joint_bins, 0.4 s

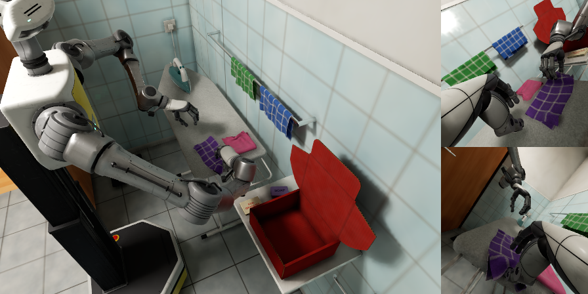R joints 49 43 -87 70 -16 44 59, 575 -62 55, -3 47 -88, -6 88 47, 41, tips 14 20 134, 25 78 136, 6 77 135, -11 78 132. L joints 51 65 -103 128 -27 -55 106, 512 161 142, 32 -14 -94, -86 38 -35, 33, tips 15 -26 134, 25 -75 136, 7 -75 135, -11 -76 132. Torso joints 898. Base. Camera 283 -881 999, 24 67 -70, 92 -39 -6

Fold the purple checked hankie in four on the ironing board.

128 129 128 128 128 129 128 68 129 132 128 128 123 128 128 123 128 128 123 128 128 128 128 128 128 128 128 81 128 128 128 128 128 128 128 128 128 128 128 128 128 128 128 128
